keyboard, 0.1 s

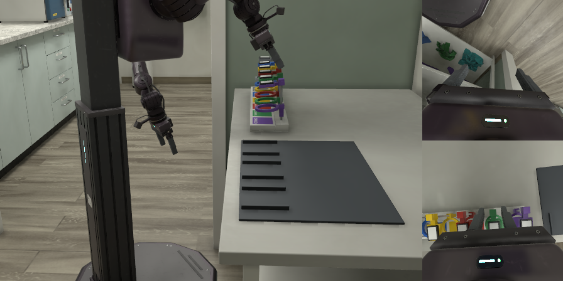R 220 291 1591, 52 85 -4, -8 0 -100, 38. L -179 667 1843, 26 96 14, -47 0 88, 110. Base. Camera 1305, 0 33 94, 100 1 0

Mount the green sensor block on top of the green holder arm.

R> d1 r20 z32
